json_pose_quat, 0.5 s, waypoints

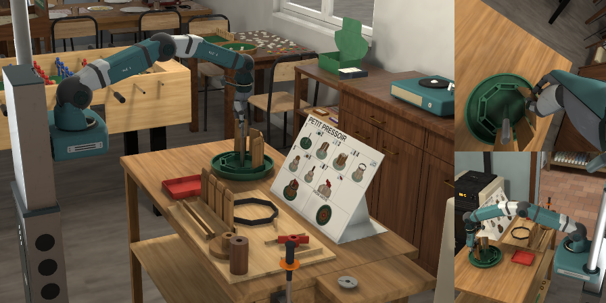R 691 79 1009, -15 -58 -80, 20 77 -60, 0, tips 16 52 116, 16 77 108, 5 41 64. Base. Camera -367 -2143 1882, 38 85 -37, 91 -41 0
{"arm": {"position": [0.691, 0.079, 1.009], "rotation": [0.041, -0.120, -0.941, 0.315], "gripper": 0.000, "thumb": [0.016, 0.052, 0.116], "index": [0.016, 0.077, 0.108], "middle": [0.005, 0.041, 0.064]}, "base": [0.000, 0.000, 0.000]}

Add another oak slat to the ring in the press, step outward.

{"arm": {"position": [0.694, 0.076, 0.997], "rotation": [0.040, -0.116, -0.941, 0.315], "thumb": [0.018, 0.060, 0.110], "index": [0.016, 0.073, 0.108], "middle": [0.005, 0.041, 0.065]}}
